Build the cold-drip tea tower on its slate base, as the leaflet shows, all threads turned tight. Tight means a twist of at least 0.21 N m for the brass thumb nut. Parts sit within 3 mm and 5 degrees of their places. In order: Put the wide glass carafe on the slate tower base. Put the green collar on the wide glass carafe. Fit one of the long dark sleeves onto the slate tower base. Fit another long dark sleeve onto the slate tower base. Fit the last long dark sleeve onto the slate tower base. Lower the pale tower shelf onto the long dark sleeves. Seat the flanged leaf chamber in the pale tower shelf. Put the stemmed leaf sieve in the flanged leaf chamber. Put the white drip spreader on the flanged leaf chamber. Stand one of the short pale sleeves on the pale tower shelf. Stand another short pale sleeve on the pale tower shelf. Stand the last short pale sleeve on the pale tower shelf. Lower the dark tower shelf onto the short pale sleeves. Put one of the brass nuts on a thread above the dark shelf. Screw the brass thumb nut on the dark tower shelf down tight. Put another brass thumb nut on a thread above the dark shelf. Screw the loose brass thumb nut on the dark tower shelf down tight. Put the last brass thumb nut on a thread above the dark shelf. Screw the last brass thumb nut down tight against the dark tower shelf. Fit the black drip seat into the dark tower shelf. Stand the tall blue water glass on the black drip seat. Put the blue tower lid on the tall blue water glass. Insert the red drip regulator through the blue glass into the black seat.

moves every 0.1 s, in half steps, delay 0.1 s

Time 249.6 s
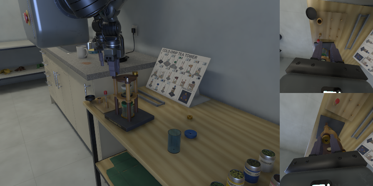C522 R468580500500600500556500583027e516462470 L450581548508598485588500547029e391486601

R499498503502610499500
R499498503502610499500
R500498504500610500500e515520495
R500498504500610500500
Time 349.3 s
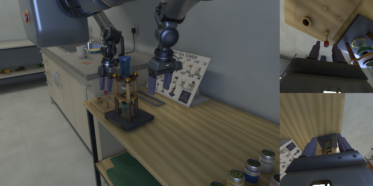C522 R516581445490599514421500439067e533487367 L450613525486598484580501440041e432505592

hold
hold
L500498500500500500470
hold
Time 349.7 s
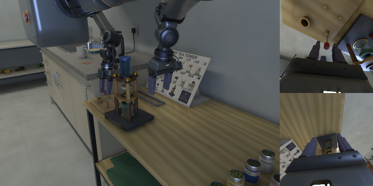C522 R516581445490599514421500439067e533487367 L450614525487598484580501440041e432505592

hold
hold
hold
hold
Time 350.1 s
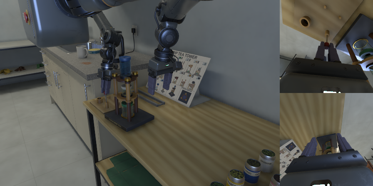C522 R516581445490599514421500439067e533487367 L450614525487598484580501440017e432505592

hold
L500500500500500500494
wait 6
L500480500
L500460500
L500450500
L500450500
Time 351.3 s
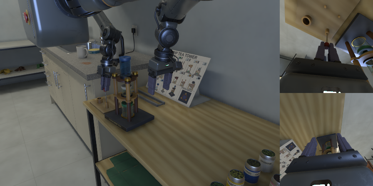C522 R516581445490599514421500439067e533487367 L450608525487598484580501440017e432502593

L502448499e495464504
L500448500e495460504
L503450501e495462503
L507450501e496464500
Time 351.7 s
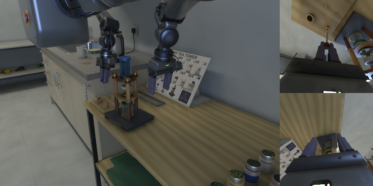C522 R516581445490599514421500439067e533487367 L450595525487598484580501440017e430492594

L508450498e496466500
L511450499e496464500
L518448500
L526444499500502500500
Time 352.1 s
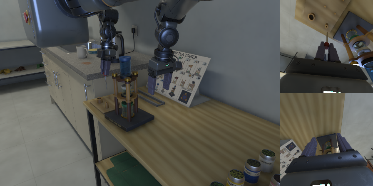C522 R516581445490599514421500439067e533487367 L452586525487598484580501440017e429486594

L539434499
L553426499
L564424500500502500500
L568424498e521448474
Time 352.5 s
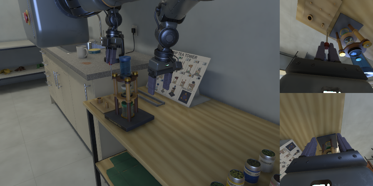C522 R516581445490599514421500439067e533487367 L464568525487598484579501439017e431474591

L566424490e524446471
L561422479
L550418467499502498500
L539418457
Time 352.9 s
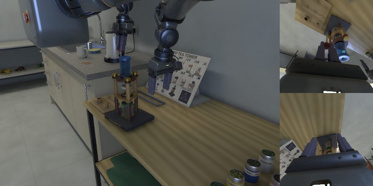C522 R517581445490599514421500439067e533487367 L477551520487598484578500438017e436463584

L525420446500502500500
L513422436e522448454
L506426430e512434447
L501432428500502500500e508438447
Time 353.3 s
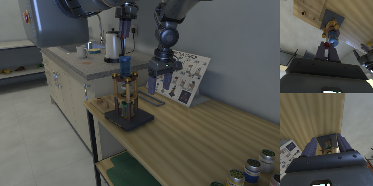C522 R517581445490599514421500439067e533487367 L481533507487598484578500437017e441451574

L497448430
L497472435
L500506458
L500532482
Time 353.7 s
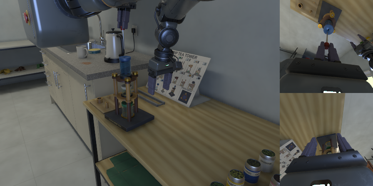C522 R516581444490599514421500439067e533488367 L481526494487598485577500437017e444446566

L500530496
L499516498
L500510500
L501508502
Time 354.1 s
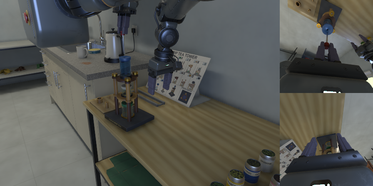C522 R516581445490599514421500439067e533487367 L480532493487598484577500437017e447449566

hold
L500502500
hold
hold
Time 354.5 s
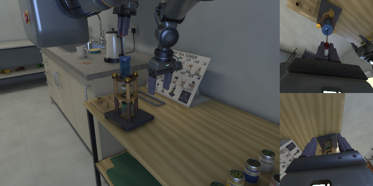C522 R516581445490599514421500439067e533488367 L481533493487598484577500437017e448449566

hold
L501500502
L503502505496500502500
L505506506495500504500
L504508505497500504500
L502508504498500501500
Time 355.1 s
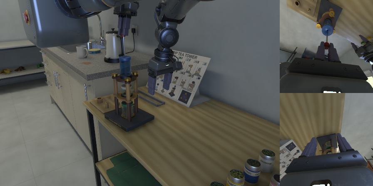C522 R516581445490599514421500439067e533488367 L481534494485597482577500437017e448451567

L501508502
L500510500
L500512500
L500512500
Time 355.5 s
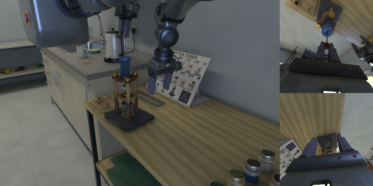C522 R516581445490599514421500439067e533488367 L481536494485597482577500437017e448452568

L500510500
L500508500
hold
hold
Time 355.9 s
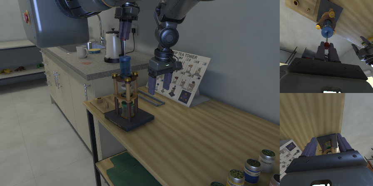C522 R516581445490599514421500439067e533488367 L481538494485597482577500437017e449453568

hold
L500518500
L498538501
L498548501e515520499
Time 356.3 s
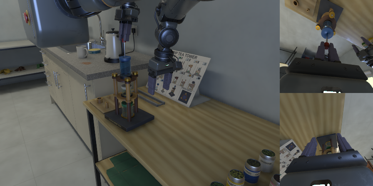C522 R517581445490599514421500439067e533488367 L481542495485597482577500437017e450456568

L500552500e517522498
L500552500e517528498
L500546500498500501500e513526500
L500532500
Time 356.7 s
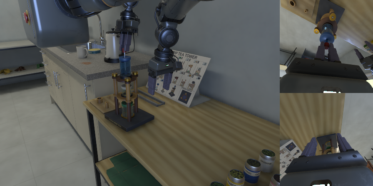C522 R516581444490599514421500439067e533488367 L481553494484597481577500437017e454461568

L501520502500500500500
L500514500
L500512500
L500506500
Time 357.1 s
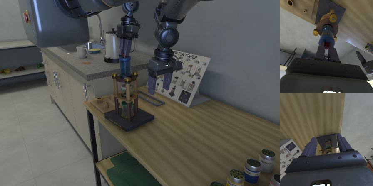C522 R516581445490599514421500439067e533487367 L481556495484597481577500437017e455463568

hold
hold
L500500500500500500513
hold
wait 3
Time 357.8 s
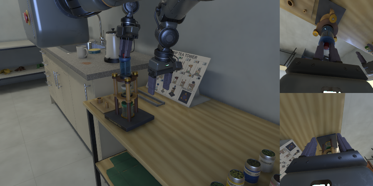C522 R516581445490599514421500439067e533487367 L481557495484597481577500437028e455463568

hold
L500490500
L500470500
L498450505
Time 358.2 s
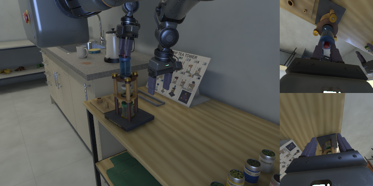C522 R516581444490599514421500439067e533487367 L481554495484597481577500437030e454462568

L494438514
L486450536
L478482560
L470510577
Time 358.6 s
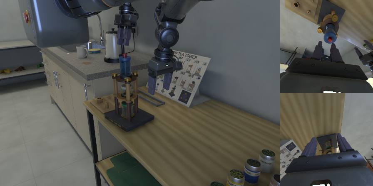C522 R517581444490599514421500439067e533487367 L478544502485597481577500437030e445457574

L469524582e443510548
L470532579e444512545
L472532576e447516541
L473530569
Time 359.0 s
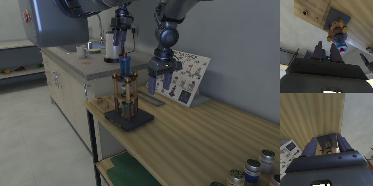C522 R516581445490599514421500439067e533487367 L472551520484597481577500437030e433460585

L480524554
L488514535
L495506513
L499502503
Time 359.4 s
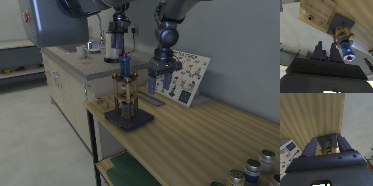C522 R516581445490599514421500439067e533487367 L469554528484597481577500437030e427463589

hold
hold
hold
hold
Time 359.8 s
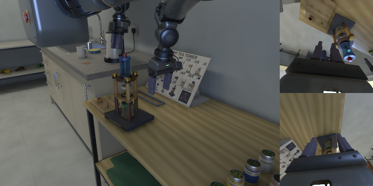C522 R516581445490599514421500439067e533487367 L469554528484597481577500437030e427463589

hold
hold
hold
hold
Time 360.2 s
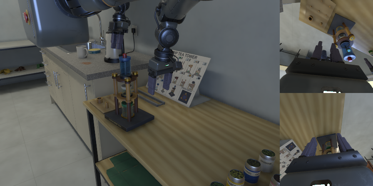C522 R516581445490599514421500439067e533487367 L469554528484597481577500437030e427463589

done
